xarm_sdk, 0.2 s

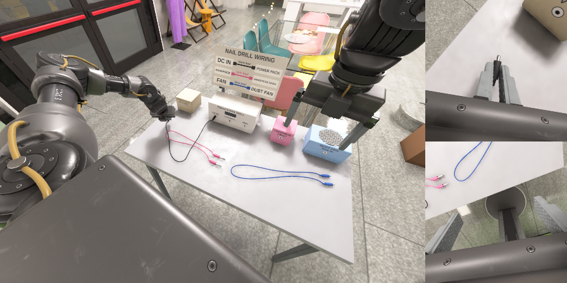R 457 7 1202, 0 0 -100, 0 -100 0, 110. L 524 635 868, 41 30 -86, 58 -81 0, 11. Camera 113 45 1475, 52 37 -77, 58 -81 0
right.set_servo_cartesian([457.0, 6.9, 1202.2, 180.0, 0.0, 0.0])
right.set_gripper_position(850)
left.set_servo_cartesian([524.0, 635.1, 868.3, -179.7, -30.2, 35.6])
left.set_gripper_position(82)

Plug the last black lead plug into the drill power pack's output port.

right.set_servo_cartesian([456.6, 6.7, 1202.3, 180.0, 0.0, 0.0])
left.set_servo_cartesian([537.5, 632.4, 897.0, -179.8, -29.7, 27.6])
left.set_gripper_position(0)
